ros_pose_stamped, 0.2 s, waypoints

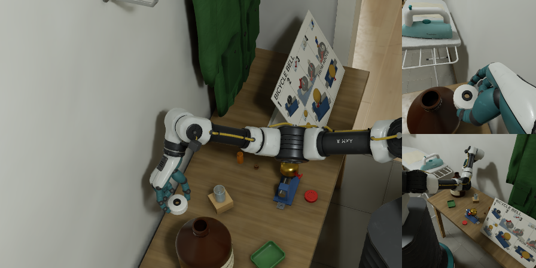R 574 -406 284, -9 46 -88, 98 20 0, 31, tips 15 15 124, 15 77 125, 6 45 62, -10 43 56, -22 42 51. Base. Camera 734 479 1727, -17 -59 -79, -92 39 -9
pose: {position: {x: 0.5739, y: -0.4064, z: 0.2841}, orientation: {x: -0.614, y: -0.752, z: -0.152, w: 0.187}}
gripper: {position: 0.0311}
thumb: {thumb_x: 0.0146, thumb_y: 0.0147, thumb_z: 0.1243}
index: {index_x: 0.0151, index_y: 0.0768, index_z: 0.1252}
middle: {middle_x: 0.0062, middle_y: 0.0449, middle_z: 0.0623}
ring: {ring_x: -0.0104, ring_y: 0.0433, ring_z: 0.0557}
little: {little_x: -0.0221, little_y: 0.0422, little_z: 0.0509}
base: {forward: 0.0000, left: 0.0000, turn_left: 0.000}

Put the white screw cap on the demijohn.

pose: {position: {x: 0.5806, y: -0.3755, z: 0.2912}, orientation: {x: -0.487, y: -0.839, z: -0.123, w: 0.210}}
gripper: {position: 0.0168}
thumb: {thumb_x: 0.0161, thumb_y: 0.0379, thumb_z: 0.1202}
index: {index_x: 0.0175, index_y: 0.0543, index_z: 0.1204}
middle: {middle_x: 0.0062, middle_y: 0.0450, middle_z: 0.0622}
ring: {ring_x: -0.0102, ring_y: 0.0427, ring_z: 0.0556}
little: {little_x: -0.0215, little_y: 0.0418, little_z: 0.0510}
base: {forward: -0.0001, left: -0.0001, turn_left: 0.000}
